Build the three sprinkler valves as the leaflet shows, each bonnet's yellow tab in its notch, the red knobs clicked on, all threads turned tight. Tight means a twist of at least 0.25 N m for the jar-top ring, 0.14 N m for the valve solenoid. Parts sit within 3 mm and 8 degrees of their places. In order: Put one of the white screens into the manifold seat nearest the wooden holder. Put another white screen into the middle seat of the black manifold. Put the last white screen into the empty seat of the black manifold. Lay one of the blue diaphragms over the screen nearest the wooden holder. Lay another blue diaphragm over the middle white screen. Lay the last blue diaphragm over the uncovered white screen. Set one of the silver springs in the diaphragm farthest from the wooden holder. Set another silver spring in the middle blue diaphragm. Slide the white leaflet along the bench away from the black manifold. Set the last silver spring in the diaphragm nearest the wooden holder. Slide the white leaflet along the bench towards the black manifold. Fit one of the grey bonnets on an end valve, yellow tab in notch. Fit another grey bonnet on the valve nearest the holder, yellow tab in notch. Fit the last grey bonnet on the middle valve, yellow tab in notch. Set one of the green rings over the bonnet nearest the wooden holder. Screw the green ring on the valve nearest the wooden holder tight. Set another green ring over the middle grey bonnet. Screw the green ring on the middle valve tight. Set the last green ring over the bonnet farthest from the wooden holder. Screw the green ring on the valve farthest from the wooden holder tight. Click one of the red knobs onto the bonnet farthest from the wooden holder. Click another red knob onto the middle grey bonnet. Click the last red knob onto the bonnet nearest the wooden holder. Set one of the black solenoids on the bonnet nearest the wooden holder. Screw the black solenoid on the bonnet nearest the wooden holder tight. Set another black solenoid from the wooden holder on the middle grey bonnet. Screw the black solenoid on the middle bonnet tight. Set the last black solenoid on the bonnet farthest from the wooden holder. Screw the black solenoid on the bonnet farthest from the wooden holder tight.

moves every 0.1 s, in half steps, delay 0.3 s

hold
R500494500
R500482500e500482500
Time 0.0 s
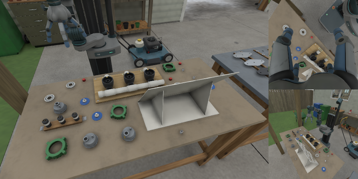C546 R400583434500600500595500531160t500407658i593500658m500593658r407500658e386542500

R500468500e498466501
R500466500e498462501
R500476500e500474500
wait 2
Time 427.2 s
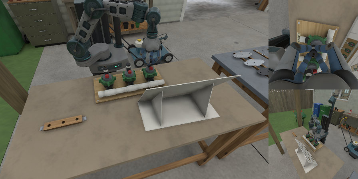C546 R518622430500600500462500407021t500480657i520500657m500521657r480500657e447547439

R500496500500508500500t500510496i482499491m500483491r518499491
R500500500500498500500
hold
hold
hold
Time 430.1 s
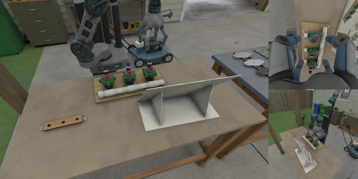C546 R518591430500600500457500409110t500436657i564500658m500564658r436500657e449545437

hold
hold
hold
hold
hold
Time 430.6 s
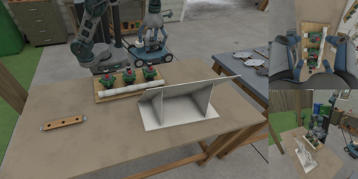C546 R518591430500600500457500409110t500436657i564500658m500564658r436500657e449545437

done
